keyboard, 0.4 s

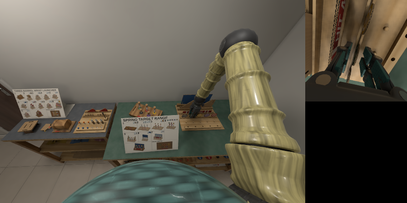R 390 808 610, 0 100 0, 3 0 -100, 30. Base. Camera 1664, 0 71 70, 100 0 0

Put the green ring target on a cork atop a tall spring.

> f13
